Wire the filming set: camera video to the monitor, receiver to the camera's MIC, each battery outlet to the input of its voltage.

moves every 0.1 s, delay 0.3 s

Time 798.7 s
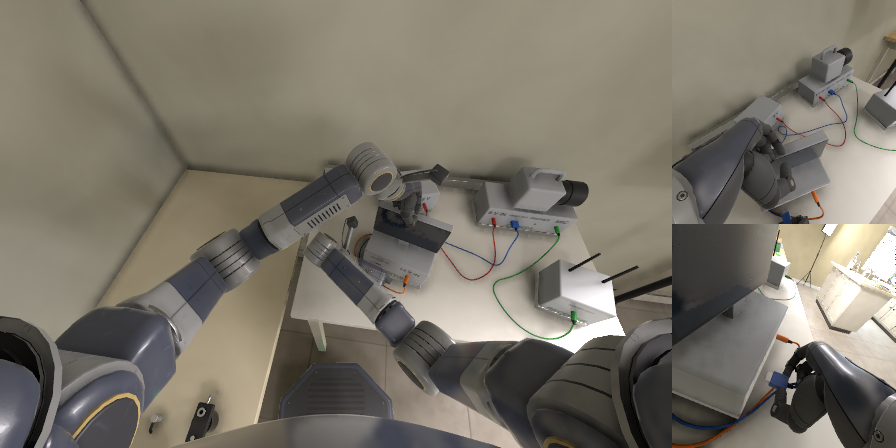C556 R530687322518596523588495454008t519530607i519562608m506546563r490543555l478542551e542633263 L549632337534589470458485410004t517467606i518439608m507457574r490460566l479461559e453611299 E500556

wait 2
L499499498
L498499498
hold
L499499499
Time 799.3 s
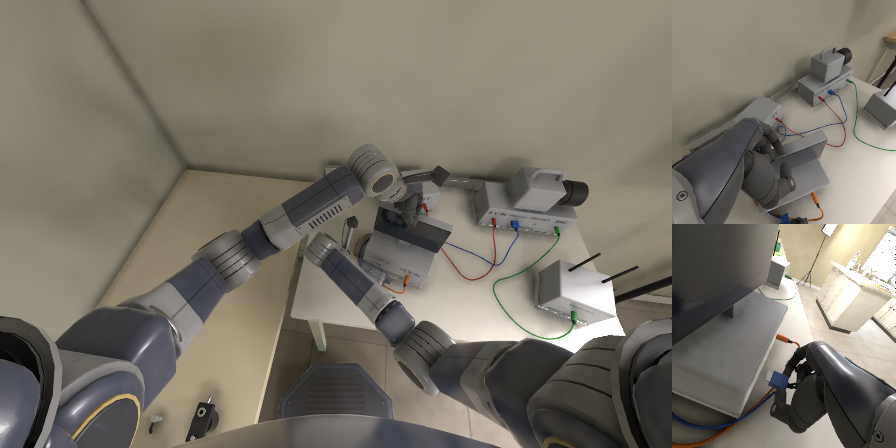C556 R530687322518596523588495454008t519530607i519562608m506546563r490543556l478542551e542633263 L550633337534589470458486411004t517467606i518439608m507457574r490460566l479461559e453611299 E500556

hold
hold
L500506499
L500517499
L500521499
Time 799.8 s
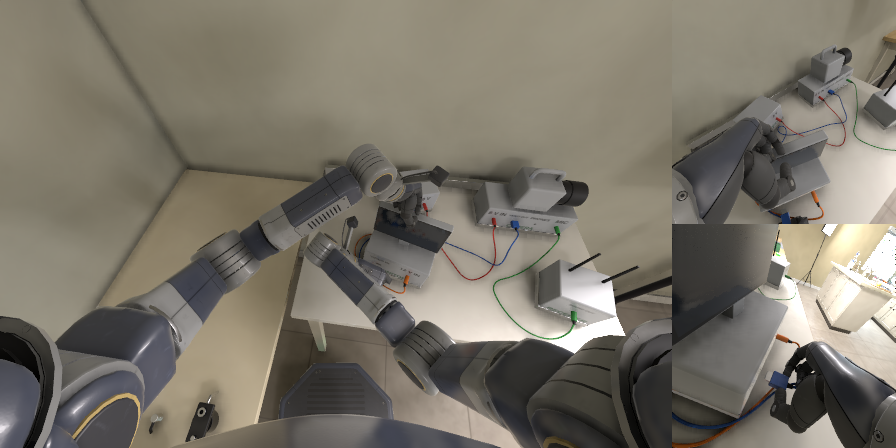C556 R530687323518596523588495454008t519530607i519562608m506546563r490543556l478542551e542633263 L550632337534589470458486411004t517467606i518439608m507457574r490460566l479461559e453611298 E500556

L500516499
L499512498
L499512497
L499513497i499497503
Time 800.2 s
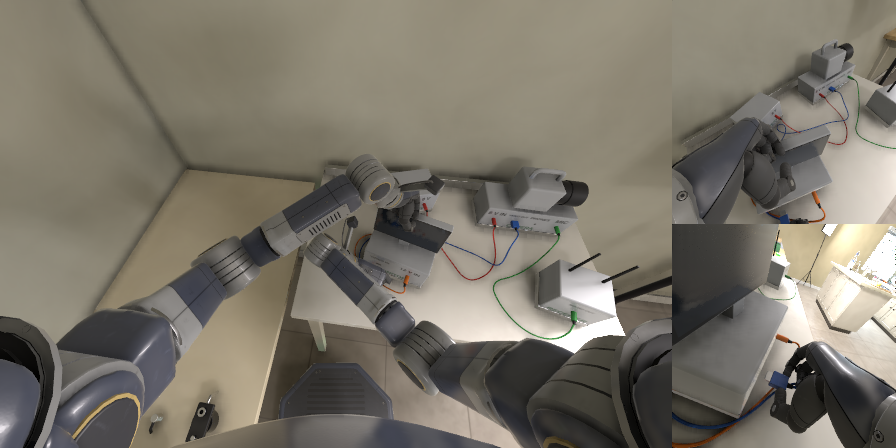C556 R530687323518596523588495454008t519530607i519562608m506546563r490543556l478542551e542633263 L550638337534589470457487411003t517467606i518441606m507457574r490460566l479461559e453614297 E500556

L499514497i499496504
L499515497
Li498494505
hold
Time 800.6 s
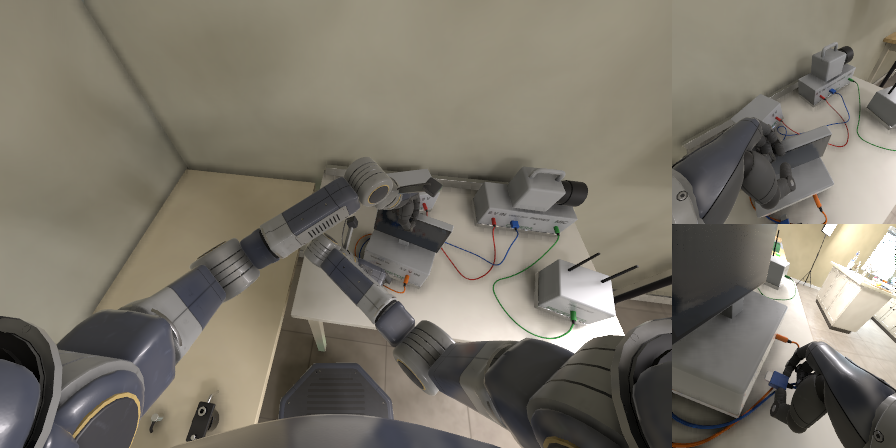C556 R530688323518596523588495454008t519530607i519562608m506546563r490543556l478542551e542633264 L550639338536589472457489410002t517467606i519442605m507457574r490460566l479461559e453614297 E500556

Li497493506r499500501
Li497492506
L499515496i497491507
R501499502501500502500 L499516496
R503499505502501506500 Li496490507
R504500506502501506500 Li496489508
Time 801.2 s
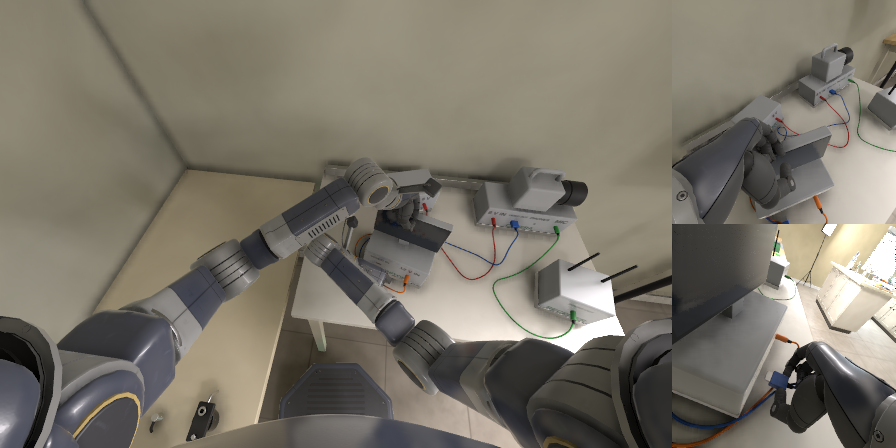C556 R530687323518596523588495454008t519530607i519562608m506546563r490543556l478542551e542633264 L550639339536589473457490410002t517467606i519443605m507457574r490460566l479461559e453615297 E500556

R504500506501500503500
R503500505 Li496488508
R503499505 Li496487509
Li496486509
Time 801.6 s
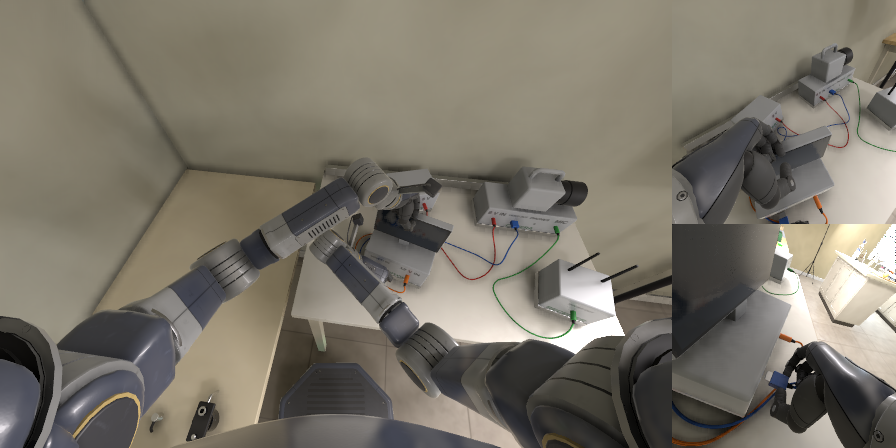C556 R531687325512596526588501453008t519530607i519562608m506546563r490543556l478542551e544634263 L550639339536589473457490410002t517467606i519442606m507457574r490460566l478461560e453615297 E500556

R502500502t501511495i501488494
Rt502513493i502486492 Li495485509
Rt502515492i503484491
Rt502517491i503482490
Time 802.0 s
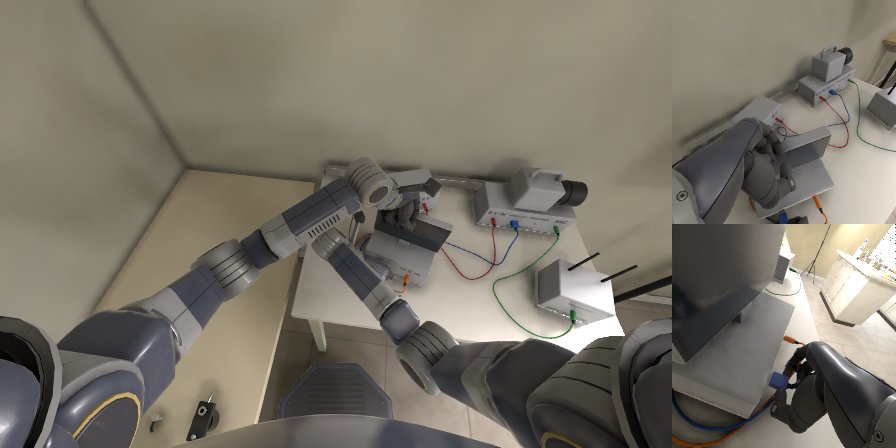C556 R532687327512596526588502453008t519530607i519562608m506546563r490543556l478542551e544633264 L551638339536589473457490410003t517467606i519442606m507457574r490460566l478461560e453615297 E500556

R502500502t503526483i506475482m500499501r500500501 Li495484509
R503499505t504532477i508471476
R504499508501500500500t504533476i507470474
R504499510t505533475i508469474m500500499 Li495483508
